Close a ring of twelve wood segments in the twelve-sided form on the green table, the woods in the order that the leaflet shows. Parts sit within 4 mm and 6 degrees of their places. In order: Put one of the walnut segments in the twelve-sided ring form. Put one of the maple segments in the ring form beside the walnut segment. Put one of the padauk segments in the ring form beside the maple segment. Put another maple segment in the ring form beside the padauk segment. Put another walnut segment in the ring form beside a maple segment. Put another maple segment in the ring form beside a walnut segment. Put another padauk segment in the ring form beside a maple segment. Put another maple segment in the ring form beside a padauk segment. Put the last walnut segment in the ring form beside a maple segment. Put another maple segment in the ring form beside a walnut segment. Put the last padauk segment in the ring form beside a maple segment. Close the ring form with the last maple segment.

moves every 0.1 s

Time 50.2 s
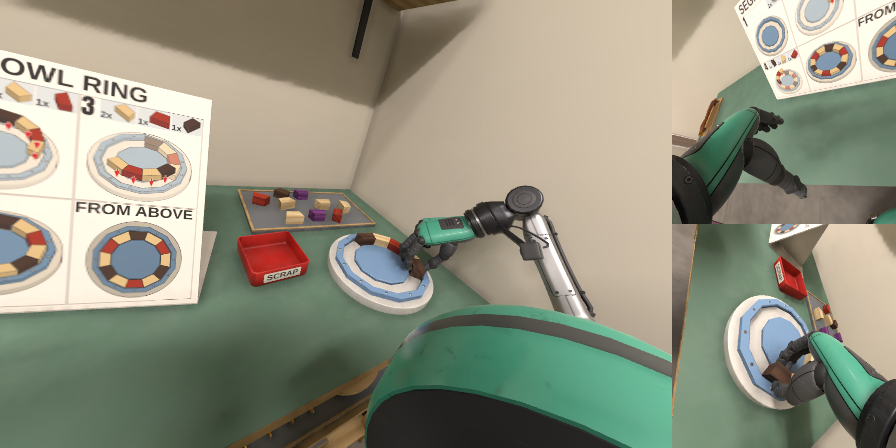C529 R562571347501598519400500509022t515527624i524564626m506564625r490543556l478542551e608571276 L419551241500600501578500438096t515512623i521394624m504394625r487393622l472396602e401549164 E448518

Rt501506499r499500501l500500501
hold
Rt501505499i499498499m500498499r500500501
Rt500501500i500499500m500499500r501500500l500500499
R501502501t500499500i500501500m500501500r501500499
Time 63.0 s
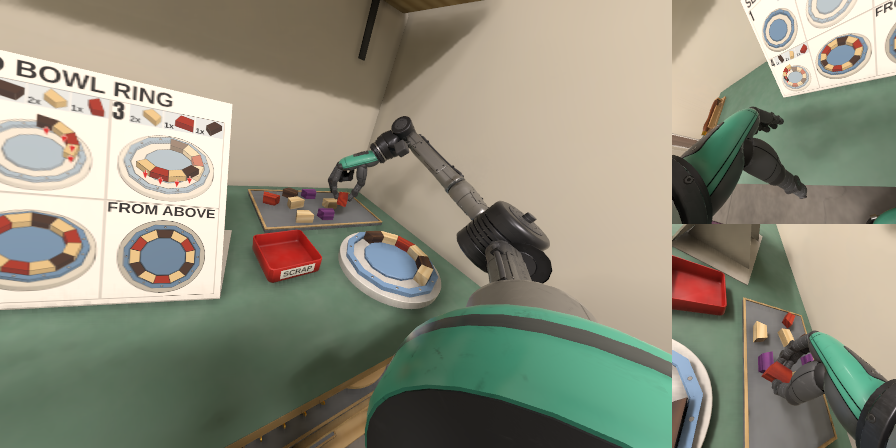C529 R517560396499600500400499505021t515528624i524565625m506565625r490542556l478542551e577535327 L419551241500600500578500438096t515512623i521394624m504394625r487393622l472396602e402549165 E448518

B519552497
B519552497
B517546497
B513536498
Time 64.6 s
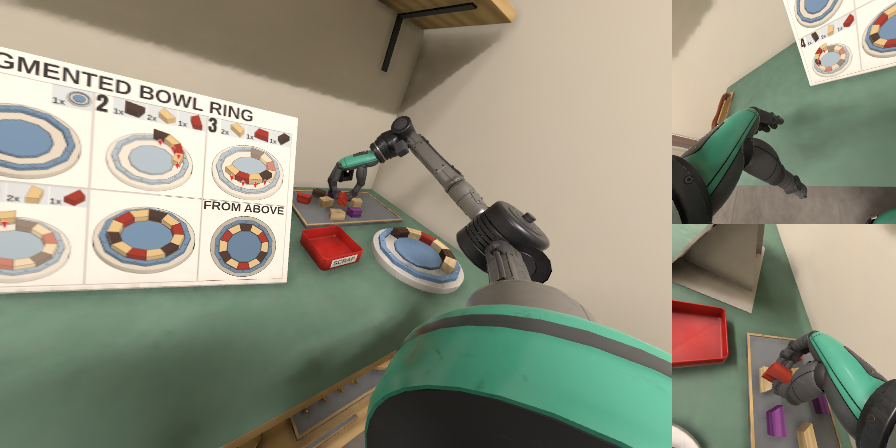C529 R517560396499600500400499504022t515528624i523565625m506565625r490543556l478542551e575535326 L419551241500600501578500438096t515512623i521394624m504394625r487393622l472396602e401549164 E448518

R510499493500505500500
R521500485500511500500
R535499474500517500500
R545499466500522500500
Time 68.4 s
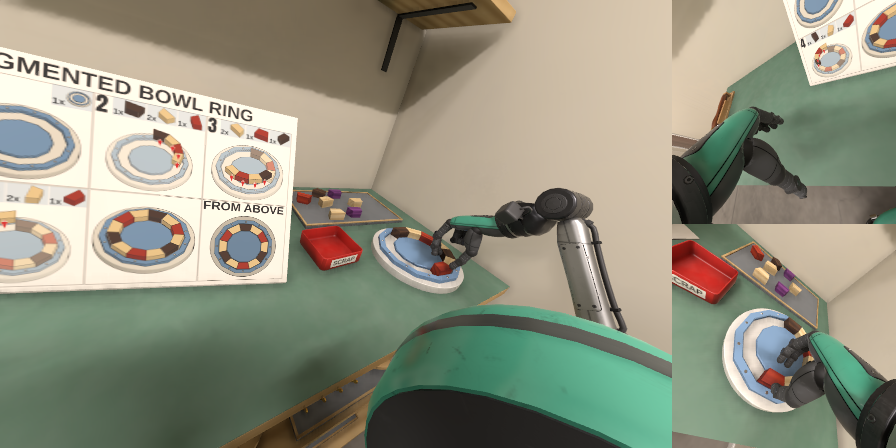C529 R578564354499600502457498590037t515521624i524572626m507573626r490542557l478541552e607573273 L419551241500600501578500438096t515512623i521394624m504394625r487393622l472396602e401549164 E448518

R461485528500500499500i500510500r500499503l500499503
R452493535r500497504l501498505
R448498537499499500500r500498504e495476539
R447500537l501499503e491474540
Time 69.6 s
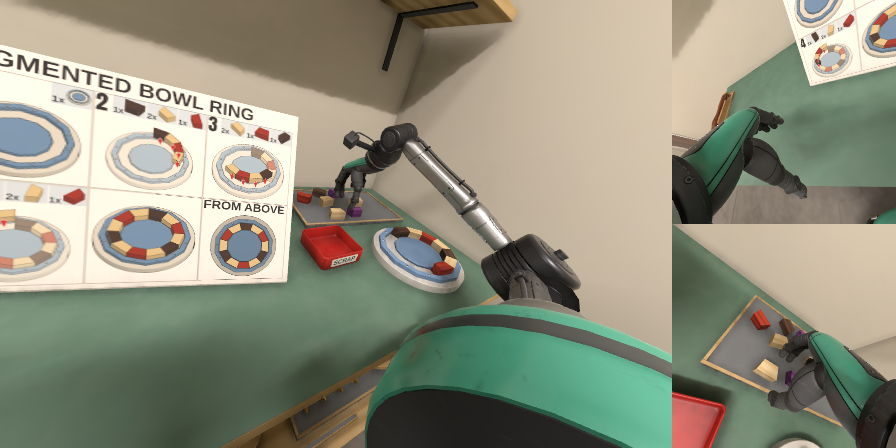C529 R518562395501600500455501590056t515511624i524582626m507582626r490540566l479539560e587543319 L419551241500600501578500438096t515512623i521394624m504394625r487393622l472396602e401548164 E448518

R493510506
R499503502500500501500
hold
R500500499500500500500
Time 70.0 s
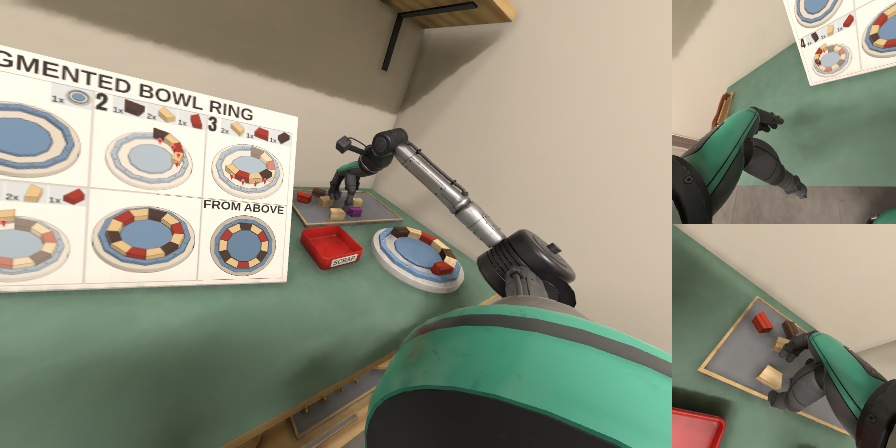C529 R516565397500600500456500590056t515511624i524582626m507582626r490540566l479539560e586543320 L419551241500600501578500438096t515512623i521394624m504394625r487393622l472396602e401548164 E448518

hold
R501500500
hold
hold
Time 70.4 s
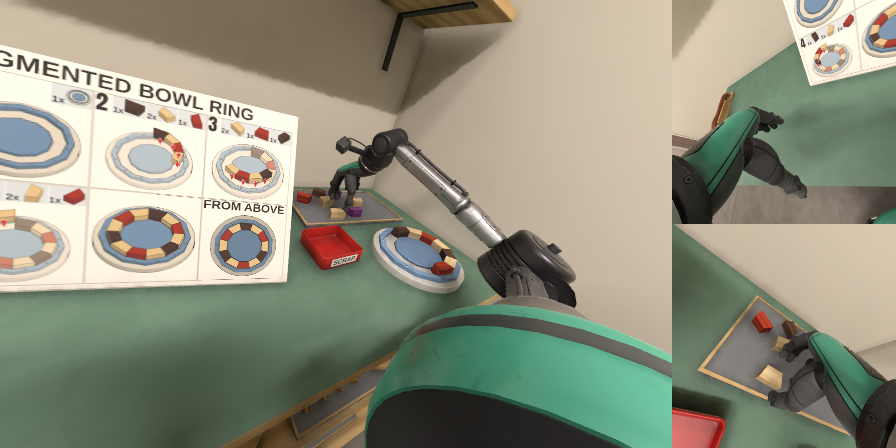C529 R516565397500600500456500590056t515511624i524582626m507582626r490540566l479539560e586543320 L419551241500600501578500438096t515512623i521394624m504394625r487393622l472396602e401548164 E448518

R500505500t500503501i500497500m500497500
R499511500t500509501i500492500m500491500
R500514500t500512500i500488500m500488500
R500513500t500511500i500488500m500487500
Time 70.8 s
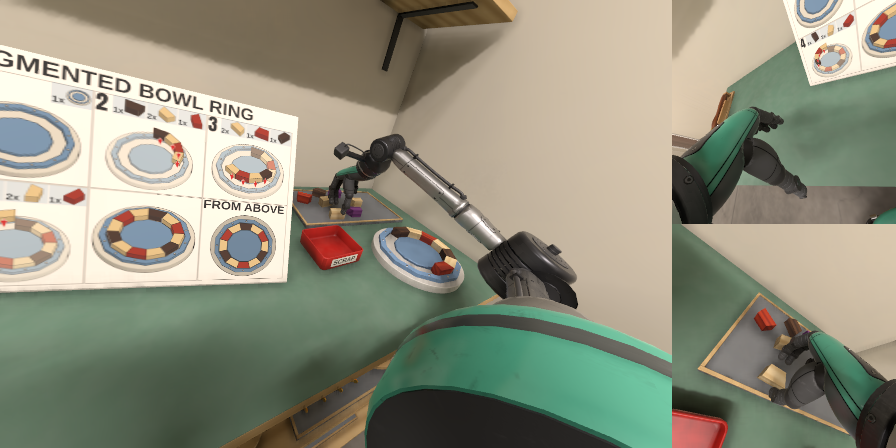C529 R516569397500600500456500590041t515518625i524575626m507574626r490540566l479539560e587543319 L419551241500600500578500438096t515512623i521394624m504394625r487393622l472396602e401548164 E448518

R500512500t500511500i500489500m500494500
R500509500t500503500i500494500m500494500
R500505500t500504500i500496500
Rt501503499i500498499m500497499
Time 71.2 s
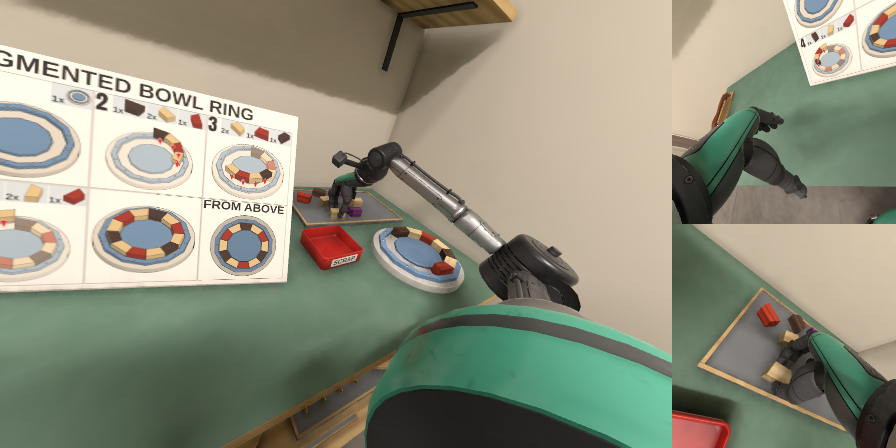C529 R516573397500600500456500590025t515526625i524565626m507566626r490540566l479539560e587544319 L419551241500600501578500438096t515512623i521394624m504394625r487393622l472396602e401548164 E448518

Rt501509498i499496499m499496498r500501498l500500498
R500497500t501513496i499494498m499495497r500500497
R500485500t501512497l501500497
R502472498i499493498m500494498r500500497
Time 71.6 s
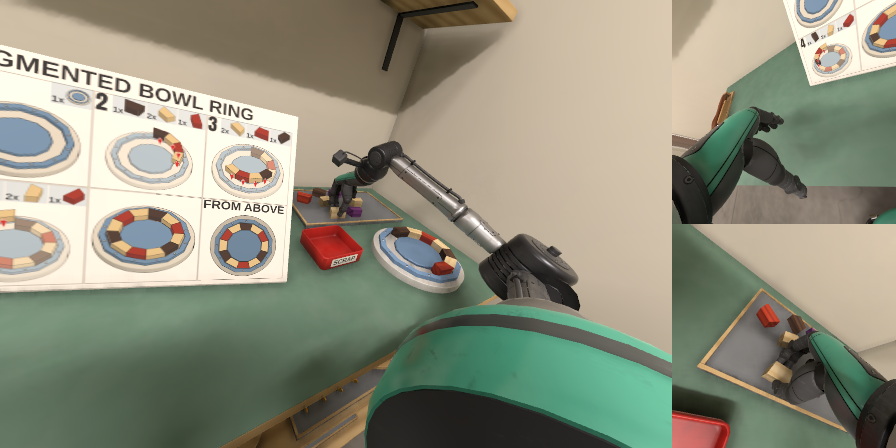C529 R516571397500600500456500590022t515528624i524565625m506565625r490540563l479539558e587544319 L419551241500600500578500438096t515512623i521394624m504394625r488393622l472396602e401548164 E448518

R511468490500503500500t501512497r500500497l501501497
R522472480500506500500i499492498e513505490
R536482467500510500500i499493498r500500497l500500498e525514477
R547492457500514500500r500501497l500500498
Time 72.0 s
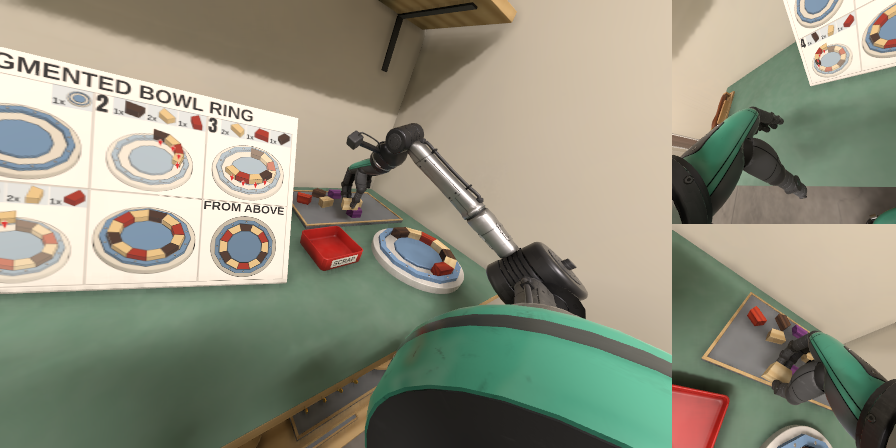C529 R524560390500600500463500593022t515528624i523564625m506565625r490540560l479540555e592546315 L419551241500600501578500438096t515512623i521394624m504394625r487393622l472396602e401549164 E448518

R553498452500516499500
R553499451499516499500t500511497m500495498r500501498l500501498
R553500451499515500500i500494499m500495499r500501498l500501498e523527455
R553500451499515500500e519524454
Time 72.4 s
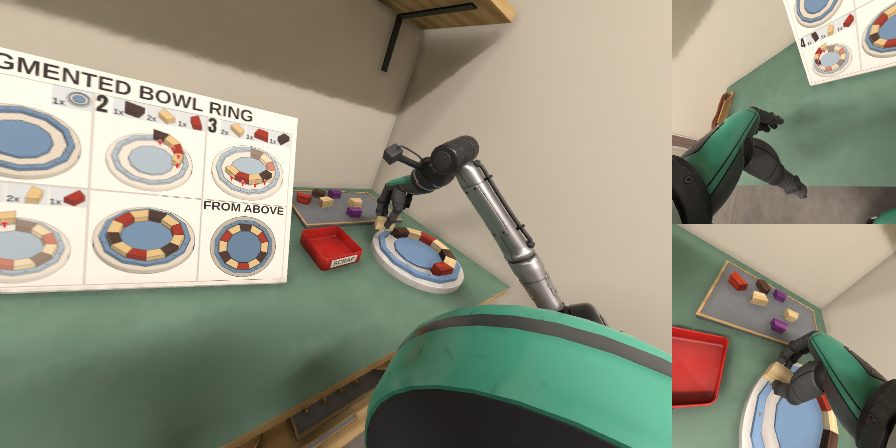C529 R546560370499600501485499599022t514528624i523564625m506565625r490541557l478541552e603559297 L419551241500600500578500438096t515512623i521394624m504394625r487393622l472396602e401549164 E448518

R553501451499516499500r500501499l500501499e515522453
R550503454498515499500t501510498i499495498r499502499l500501499e514514450
R538506465498511499500t501508498m500496498e511507455
R526510477499507499500i499496499e505507466
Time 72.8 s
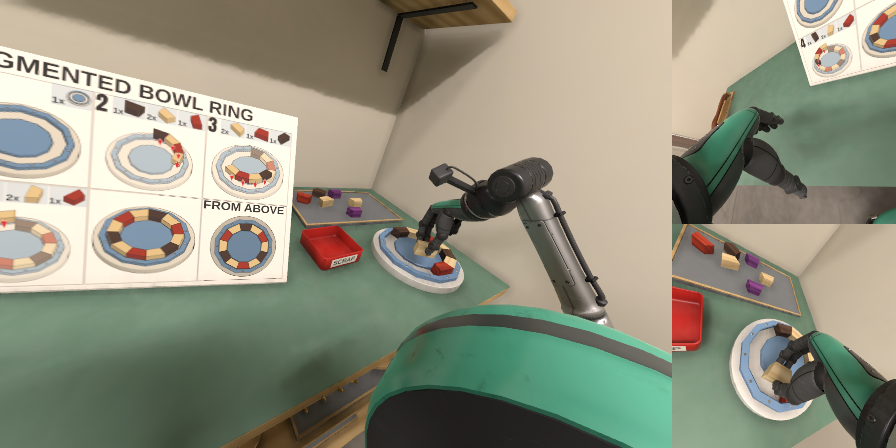C529 R566561352500600501505499600022t514528624i524564625m507565626r490543556l478542551e609566277 L419551241500600501578500438096t515512623i521394624m504394625r487393622l472396602e401549164 E448518

R513508488499504500500t501507498
Rt501509498
Ri499495499
Rt501510498
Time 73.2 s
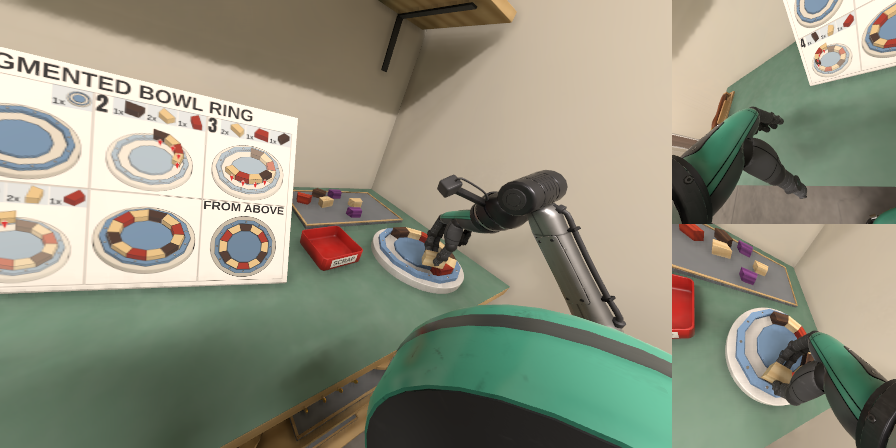C529 R570563349500600500509500600022t514528624i524564626m507565625r490543556l478542551e609568272 L419551241500600500578500438096t515512623i521394624m504394625r487393622l472396602e401549164 E448518

hold
hold
R501506501501502501500t501509498
R501511502501503502500
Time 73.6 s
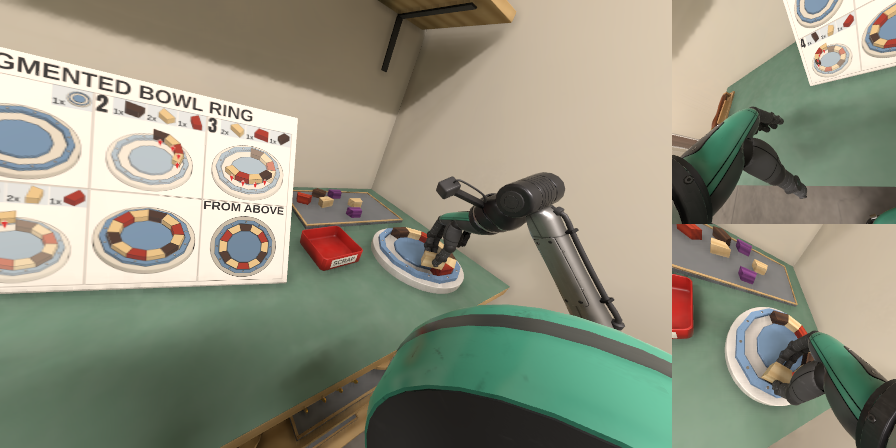C529 R570564350499600501510499599022t514528624i523564626m507565625r490543556l478542551e609568272 L419551241500600501578500438096t515512623i521394624m504394625r487393622l472396602e401549164 E448518

R503513503501502502500t501508498
R503512503
R503512502
R501510501
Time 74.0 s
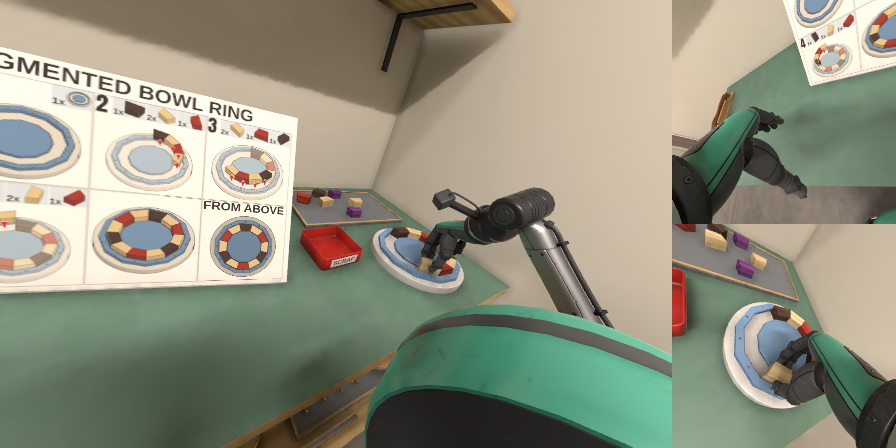C529 R571570351498600501511499599022t514527624i523564626m507565625r490543556l478542551e609570268 L419551241500600501578500438096t515512623i521394624m504394625r487393622l472396602e401549164 E448518

R500506500
hold
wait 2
R500500500t501504499i500498499m500498499
R500501500t500499500i500499500m500499500
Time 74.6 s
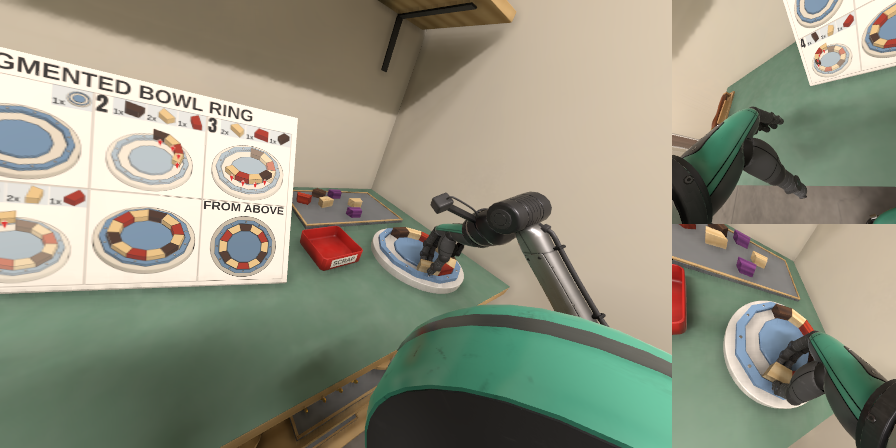C529 R571571351498600502511499599022t514527624i524564626m507565625r490543556l478542551e609571267 L419551241500600501578500438096t515512623i521394624m504394625r487393622l472396602e401549164 E448518

Ri500501500m500501500
R500498500t500498500i500502500m500502500
R499487501t500498500i500503500m500503500
R497475504500501500500t500497500i500503500m500503500
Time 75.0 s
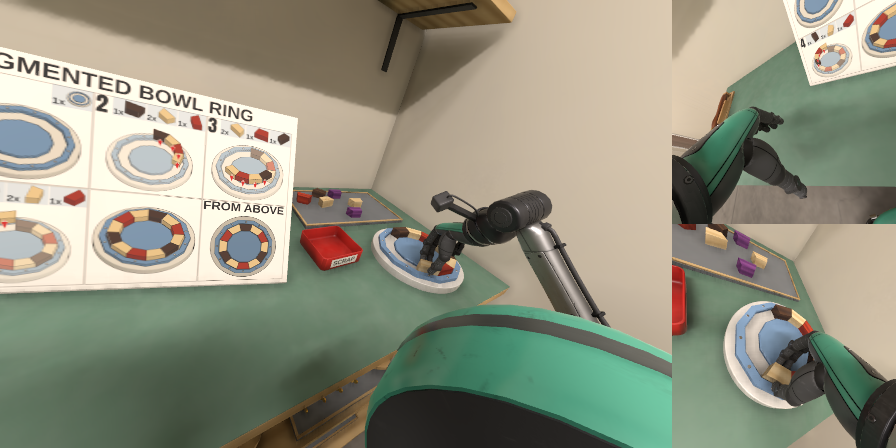C529 R570569351498600501511499599027t514525624i524566626m507567625r490543556l478542551e609570269 L419551241500600501578500438096t515512623i521394624m504394625r487393622l472396602e401549164 E448518

R486473517t500492500i500509500m500508500r500499504l500499503
R474478531500502500500t501488500i500514500m500513500e498472548
R463487544500503499500t501489500i500513500m500513500r500498507l501498506e495467552
R456495550500503499500r500500504l501499503
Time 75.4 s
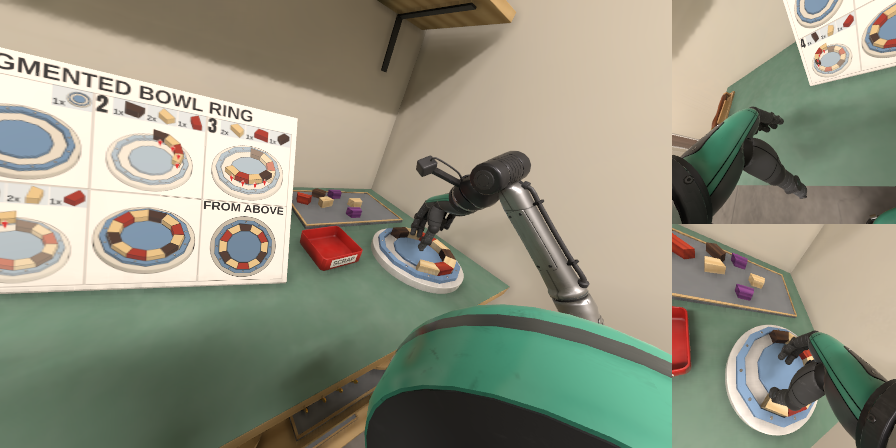C529 R561560362498600501514499599050t515515624i524579626m507579625r490542560l478541554e608560287 L419551241500600501578500438096t515512623i521394624m504394625r488393622l472396602e401549164 E448518

R453499553500503499500r500501504l500500503
R453500554500503500500m499501500r500500502l500500502
R453500555501503500500t500499500r500500502
R453500555501503500500
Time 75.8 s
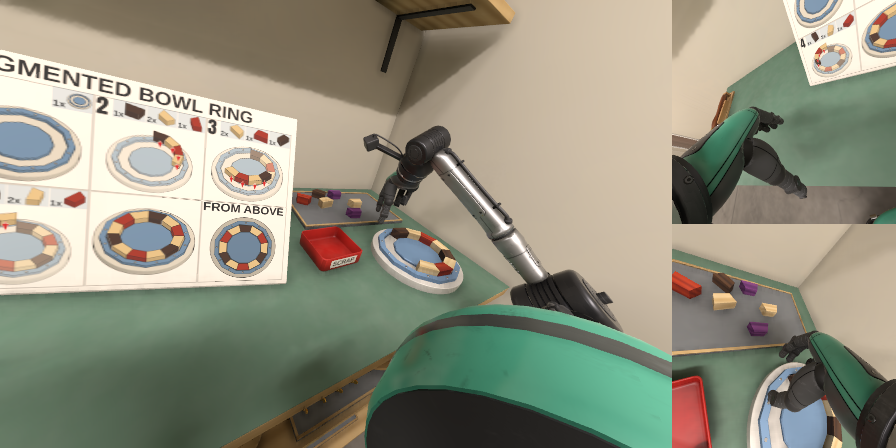C529 R540560385499600500518501598056t515512624i524582626m506583625r490541564l478540558e596548310 L419551241500600501578500438096t515512623i521394624m504394625r487393622l472396602e401549164 E448518

R454500554501504500500r500499501l501500501
R454500554501504499500
R454500555501503499500r500499501
R454500554502503500500l500499501
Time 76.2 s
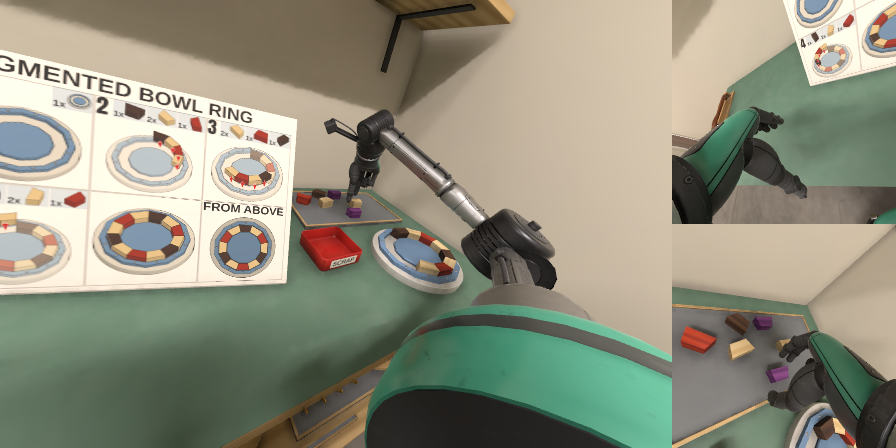C529 R520560407500600499523501597056t515511624i524582626m506583625r490541565l479540559e575536326 L419551241500600501578500438096t515512623i521394624m504394625r487393622l472396602e401549164 E448518

R458502550502503500500
R462503545502503500500r500500501
R470507537
R479513526502502500500
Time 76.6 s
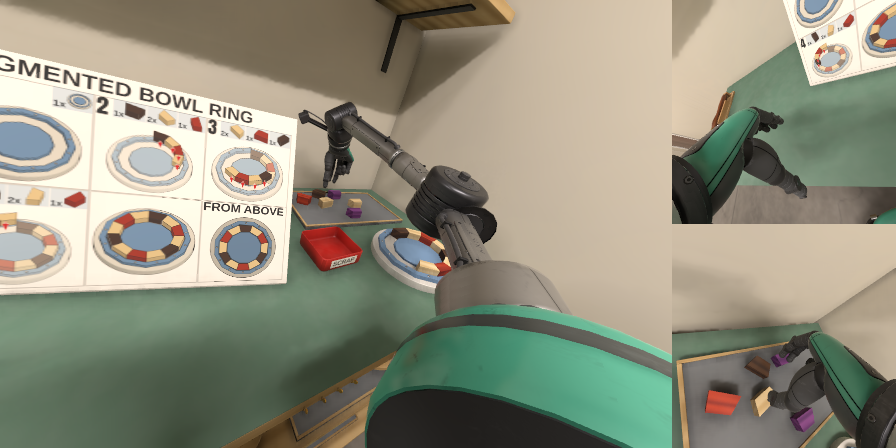C529 R504562425500600499526501597056t515511624i524582626m506583625r490540566l478539560e547528333 L419551241500600501578500438096t515512623i521394624m504394625r488393622l472396602e401549164 E448518

R489514515
R496507507
hold
hold
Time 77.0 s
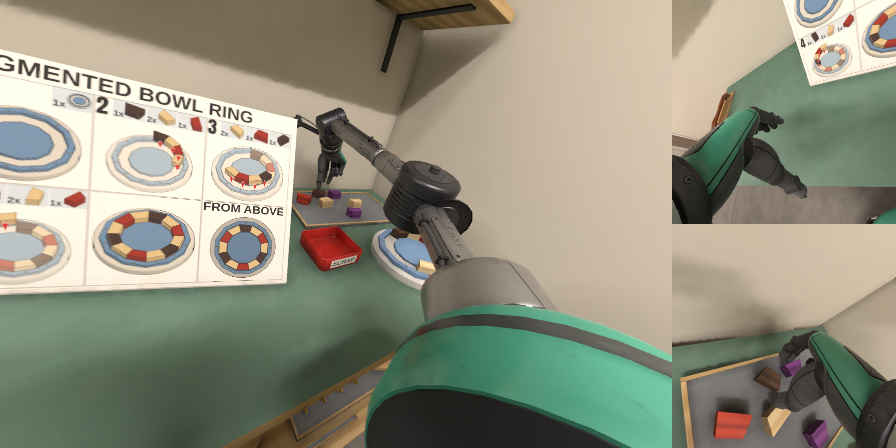C529 R501565429500600500527500596056t515511624i524582626m506583625r490540566l478539560e540529333 L419551241500600501578500438096t515512623i521394624m504394625r487393622l472396602e401549164 E448518

hold
hold
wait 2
R501499501
hold
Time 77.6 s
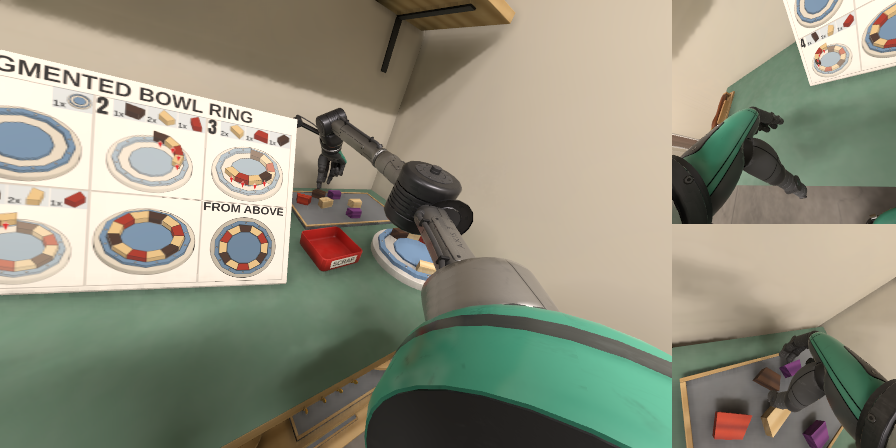C529 R501565429500600500527500596056t515511624i524582626m506583625r490540566l478539560e540529333 L419551241500600501578500438096t515512623i521394624m504394625r487393622l472396602e401549164 E448518

hold
hold
R499506498500499500500t500506500i500495500m500494500
R498512497t500511500i500489500m500489500
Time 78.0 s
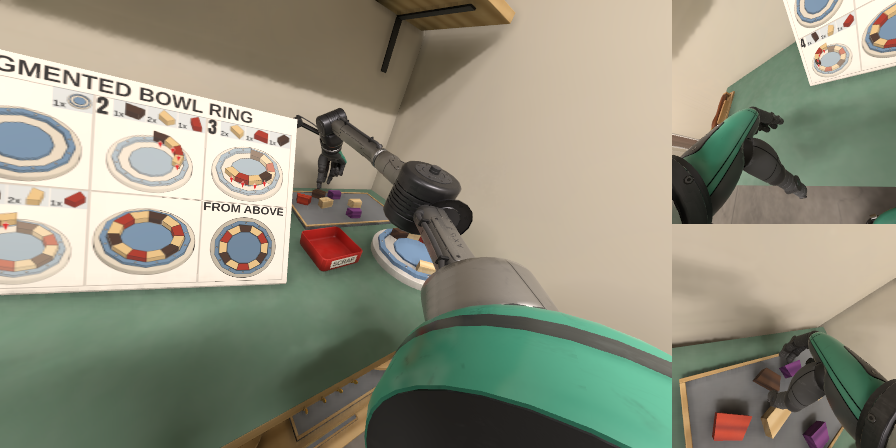C529 R501566429500600500527500596055t515512624i524581626m506582625r490540566l478539560e540530334 L419551241500600501578500438096t515512623i521394624m504394625r487393622l472396602e401549164 E448518

R499515498t500512500i500488500m500488500
R500514499499500500500t500511500i500487500m500488500
R500512500t500510500i500493500m500495500
R500509500t500502500i500494500m500495500e502499500
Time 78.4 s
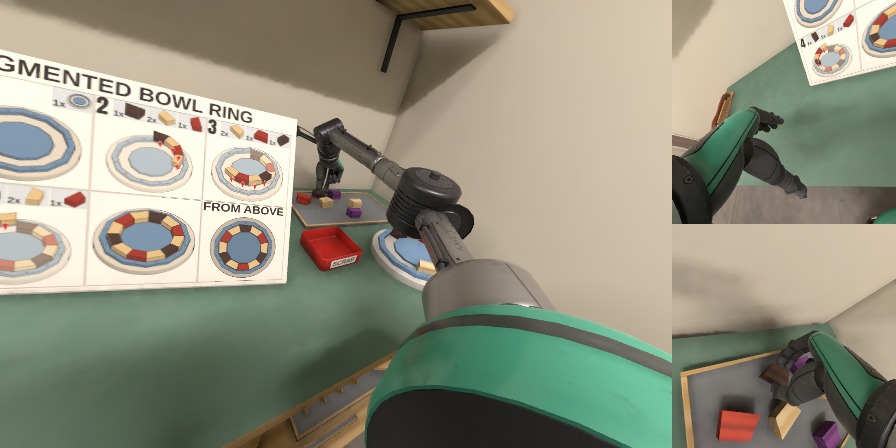C529 R500572429500600500527500596026t515526624i524566626m506567625r490540566l478539560e541532334 L419551241500600501578500438096t515512623i521394624m504394625r487393622l472396602e401549164 E448518

R500505500t500503500m500496500
Ri500496499m500498499
Rt501508498i499495499m500497499r500500498l501501498
R500498499t501513496i499493498m500495498r500500497
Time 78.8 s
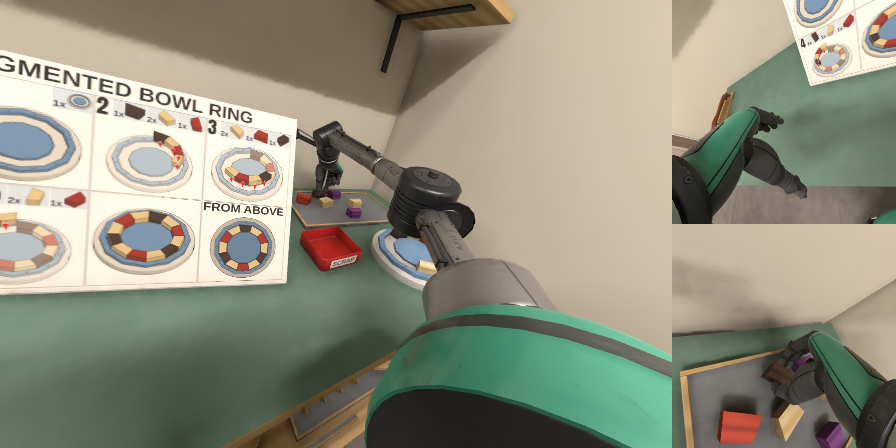C529 R500573429500600500526500596023t515527625i524564626m506565625r490540566l478539559e541531334 L419551241500600501578500438096t515512623i521394624m504394625r487393622l472396602e401549164 E448518

R500487500i499494498m500496498l501501497
R502474499t501512497i499492498m500494498r500500497
R507468490500501500500r500500497l500500498
R515472480500502500500t501512497l500500498
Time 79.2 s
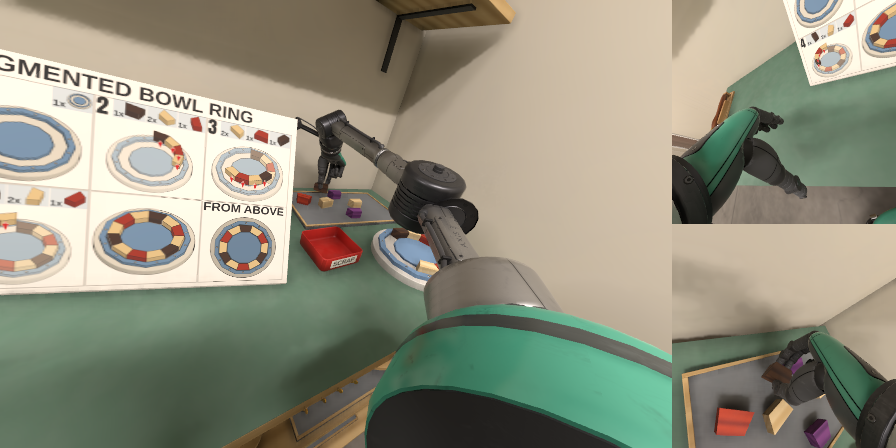C529 R501565427500600500527500596022t515528624i524564626m506565625r490540562l479540556e543528333 L419551241500600500578500438096t515512623i521394624m504394625r487393622l472396602e401549164 E448518

R526482468500504500500r500500497l500500498
R533491458500505500500t501511498i499493498m500495499l500501498
R538497451499506500500t501510498i499494498r500501497l500501498
R540499448499507500500m500496499r500501497l500501498
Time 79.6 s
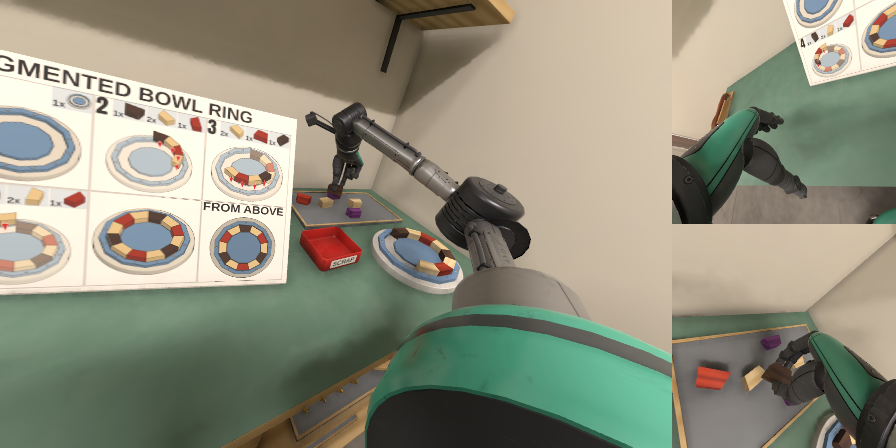C529 R514560412500600501533499594022t515527624i524564626m506565625r490541559l478541554e566530329 L419551241500600500578500438096t515512623i521394624m504394625r487393622l472396602e401549164 E448518

R541500446499507500500t501508498i499495499m500497499l500501498
R541500445499507500500t501507498i499496499r500501498l500501498
R541500445498507500500m500498499
R541500445498507499500t501506499i500496499r500501500l501500500
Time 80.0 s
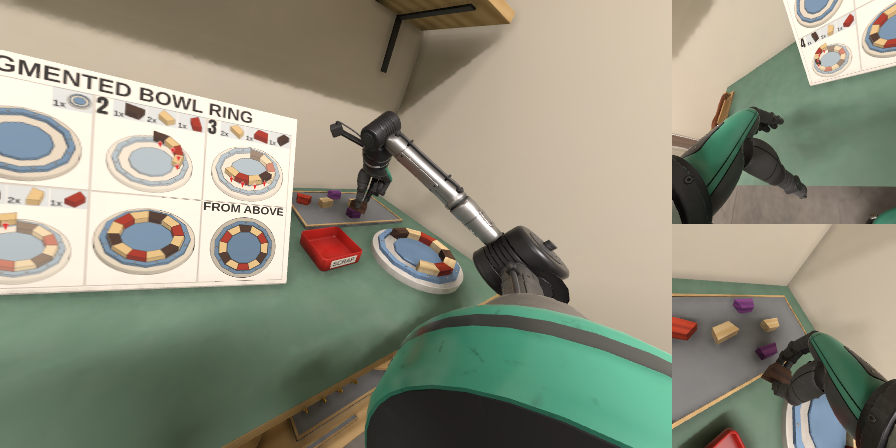C529 R531560390499600501543499590022t515527624i523564626m506565625r490542557l478542551e586544320 L419551241500600500578500438096t515512623i521394624m504394625r487393622l472396602e401549164 E448518

R537500451498506499500t501507499l501499501e527529474
R531500460498505500500t501509498i500495498m500496498e522517476
R527501466498505499500i499495499m500497499e523504475
R529500464499505499500t501508498e528494468
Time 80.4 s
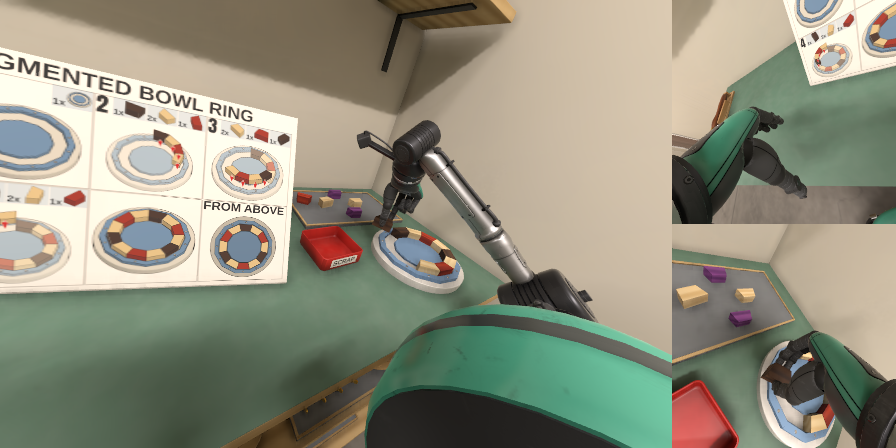C529 R545560372499600501550500587022t515527624i524564625m507565625r490542557l479541552e597552309 L419551241500600501578500438096t515512623i521394624m504394625r487393622l472396602e401549164 E448518

R534500455499506499500l500500499e532491457 Le500499500
R534502455499506500500e528496454
R526506466499504500500e519502462
R515508481499502500500t502507499i499496499
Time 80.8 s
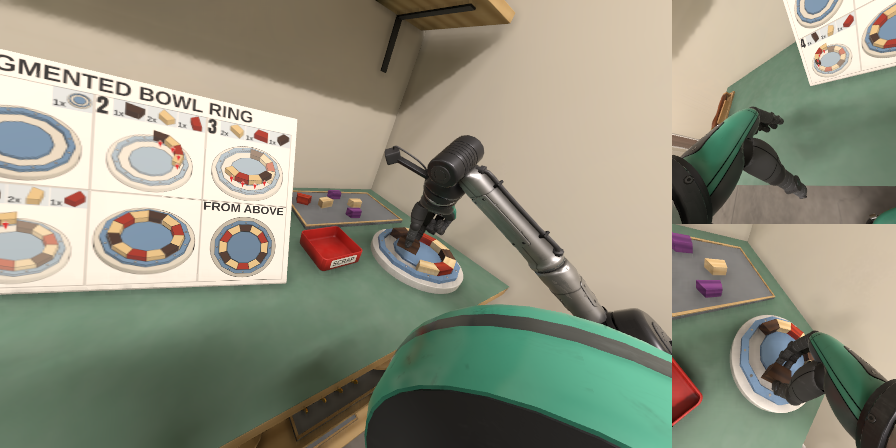C529 R558561356499600501556500583022t515527624i524564626m507565625r490542557l478541551e608551292 L419551241500600501578500438096t515512623i521394624m504394625r487393622l472396602e401548164 E448518

R506506492l500500501
hold
Rt501506499r500500501
Ri500496499m499498500l501500501
